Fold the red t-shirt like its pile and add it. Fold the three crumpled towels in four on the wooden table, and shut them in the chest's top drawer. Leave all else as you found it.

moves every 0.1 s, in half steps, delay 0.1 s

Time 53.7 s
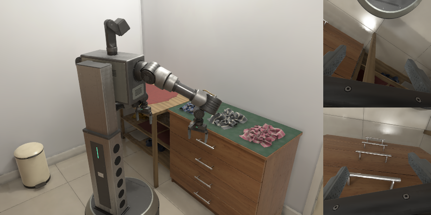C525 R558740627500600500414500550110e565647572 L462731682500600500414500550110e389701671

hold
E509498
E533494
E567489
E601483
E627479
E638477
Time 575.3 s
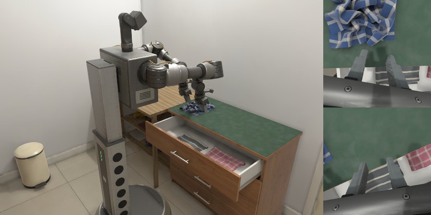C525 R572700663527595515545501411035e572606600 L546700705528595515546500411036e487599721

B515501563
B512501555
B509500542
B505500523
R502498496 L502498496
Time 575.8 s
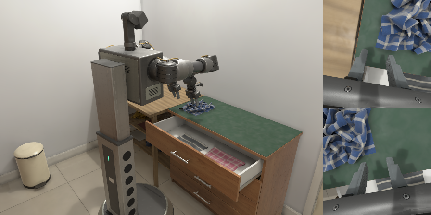C525 R561700692524595519562500422035e572606632 L527700728525595519562500422036e464599733

R503500494 L503498494501500501500
hold
L501498499
hold
hold
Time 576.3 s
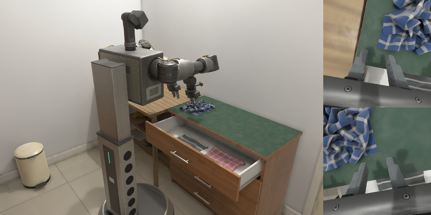C525 R561700692524595520563500422035e573606634 L527700728524595520562501422036e463599733

hold
hold
R511512501499500499500 L507512505501500501500
R521524505497500497500 L512526513503500503500
R529540508494500497500 L515540519504500504500
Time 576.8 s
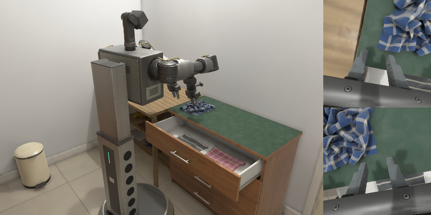C525 R562702693525595519563499422035e572606634 L528702729523595520563501422036e463600732

R532548509494500497500 L518548519506500503500
R528554507493500495500 L515554516507500505500
R520554507495500494500 L512556513507500505500
R511556506 L509556510
R507556505497500497500 L505558506503500503500
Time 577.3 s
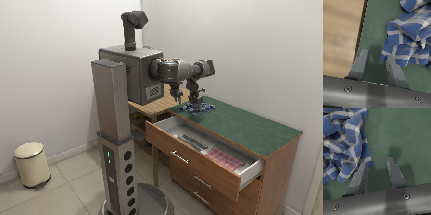C525 R569715695528595514563493422035e568615637 L532715733520595525562507422036e470610727

R504548504 L504546502
R500534503 L503534500
R500516500 L501516501501500499500
hold
hold
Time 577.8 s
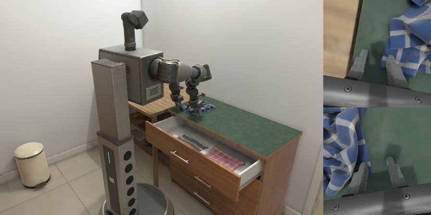C525 R569724695529595513562491422035e563622639 L533724734519595526562509422036e472618722

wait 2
R500502500 L500500500
L500502500
R500502500
R500502500 L499504499
R500504500
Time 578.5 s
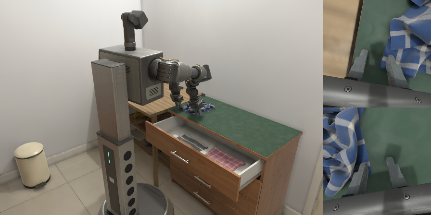C525 R569724695529595513562491422035e563623638 L532724734519595526562509422036e472618722

L500504500
R500504500
hold
L500504500
R500502497 L499504501
R503502489 L494504503
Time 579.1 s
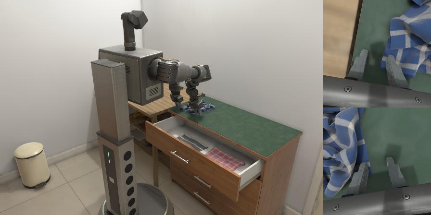C525 R569724695529595513562492422035e563623638 L532725734519595526562509422035e472619722

R507502480 L488502505
R510502475 L484502506
R510500475 L484504506
R510500472 L484502506
R508500473 L481502509
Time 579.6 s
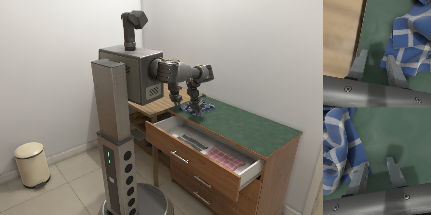C525 R571724691529595513562492422036e567622635 L530725735520595526562508422036e470618724

R508498476 L483502511
R508498476 L484502509
R508500476 L483502508
R507502478 L484502506
R505502485 L488502505
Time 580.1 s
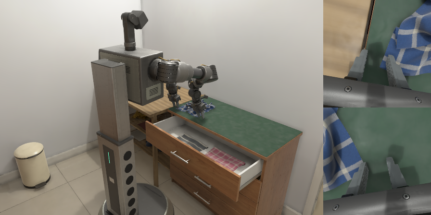C525 R573724685529595513563492422035e572621631 L527725737519595526562508422036e467618727

R503500494
hold
hold
hold
R496490504501498501500 L499494501
R493482507503494503500 L500486500499500501500
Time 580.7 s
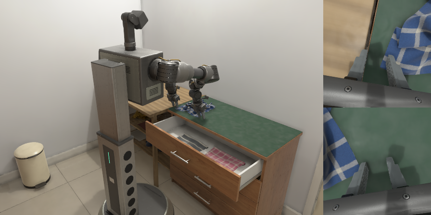C525 R574724683529595513562492422035e573621629 L526725737519595526562508422036e466618728

R490476512503488503500 L503482494497500500500
R487478515504486504500 L505484490
R481482523504486504500 L509486486497500497500
R479488527504488504500 L515490481496500496500
R474492534504488502500 L519494477496500496500
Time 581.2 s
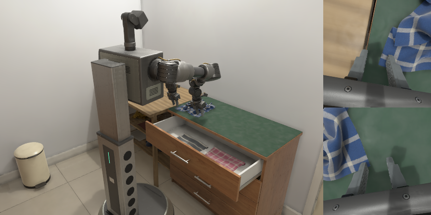C525 R571720686525595518570496428035e575618628 L527721735520595524562507422036e466615728

R474494534504488502500 L520496474496500498500
R477498531503488503500 L517500477496500498500
R480504526503490503500 L514504479497500497500
R485518519501492501500 L511512485497500497500
R491528514 L508520490497500497500
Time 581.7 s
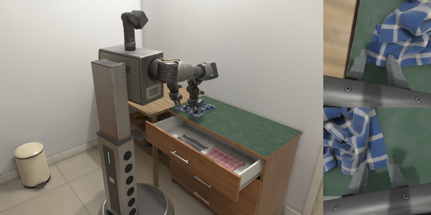C525 R565719694520595523577499436035e572618632 L531720730522595521563502422036e468616727

R495528507500498500500 L503522497
R499520501 L500516500
R500510500 L500508500
hold
hold
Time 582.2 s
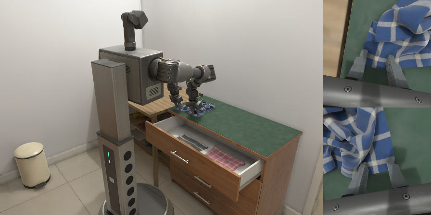C525 R563724696520595524578499438035e569622633 L532725729523595520563501422036e469619725

hold
R500502500
R500504500 L500502500
R499504499 L500504500
R499504499 L500506500
R500506500 L500508500
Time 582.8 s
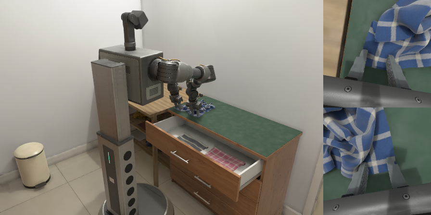C525 R563725696520595524578500437035e569622633 L532725729524595520563501422036e469619725

R500508500
L500506500
hold
hold
hold
L500508500
hold
R500506500 L500506500
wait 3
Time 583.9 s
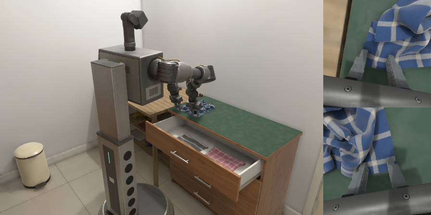C525 R563725696520595524578500437035e569623633 L532725729524595520563500422036e469620725

R501506499500500500495 L500506500500502500495
R503506497 L499506501
R503506497499500501490 L497506503499500501490
R506508497 L496508504
R506506497500500500493 L494508505501500501492
R507506496 L494506505
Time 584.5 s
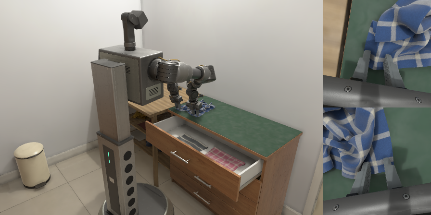C525 R564725696519595524578500437021e569623633 L532725729524595519562500422020e468620726

R504506496500500500493 L495506507499500501493
R506508495 L495508507499500501500
R503508497499498501495 L495508507500500500496
R504506496 L494508508
R504508499 L494508505499500501495
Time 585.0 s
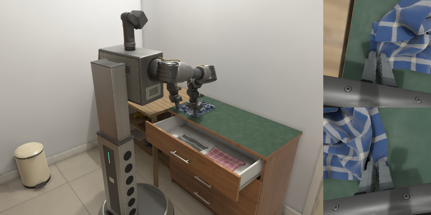C525 R565725695519595525578500438008e570622632 L531725729525595519562499422007e467620726

R504508499 L495508507500500503500
L496508504
R504506499
L496506504
R503508500500500500495
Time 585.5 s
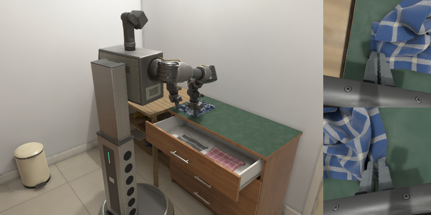C525 R565725695519595525579501438007e571622632 L531725730524595519562499421002e467620727

L496508504
R503506500
hold
hold
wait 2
R506488500497506500500 L497488506501496501500
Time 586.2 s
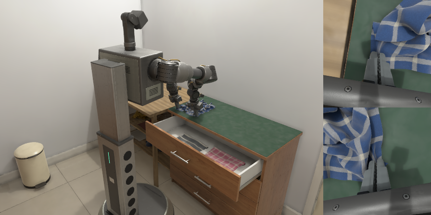C525 R565725695519595525579501438003e571622631 L531725730524595519562499422002e467620727

R508466500497512500500 L498468507501490501500
R508442503499516499500 L503442506500486500500
R508428500499516499500 L500426503500484500500
R508420500 L499418501500486500500
R510420502500504500500 L497420503501490501500
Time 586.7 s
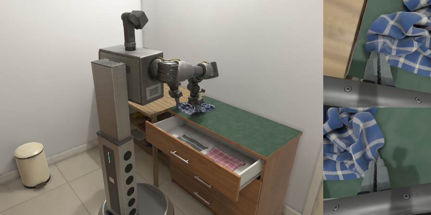C525 R567713695522595522572500430003e573616632 L530713731522595522570500428002e466613729

R510420505 L500420506
R510422505500498500500 L500422506500496500500
R510422505 L500420506e494440508
R508422503499496501500 L498420504500496500500
R508420503 L497420503
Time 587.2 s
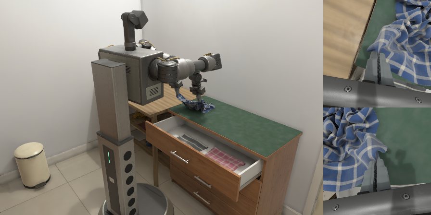C525 R569692696522595522572500431003e576603630 L530692733521595523573500431002e464599732

R507420502500496500500 L497422503499496501500
R504420502e503440492 L497422503
R503422500 L497422503
R501420499 L496420501
R499420496e495436491 L496420498
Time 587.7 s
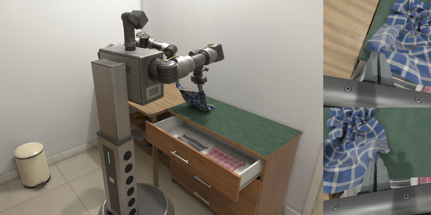C525 R571672696521595523574500432003e578588628 L530672733520595523574500433002e461585733

R499420496e489424491 L496420498
R497420494e485422489 L494422497e489442491
R497420494e484424488 L493422495e488428484
R496420493e484430485 L493420495e488428481
R495422491e480430483 L492420494e487438482
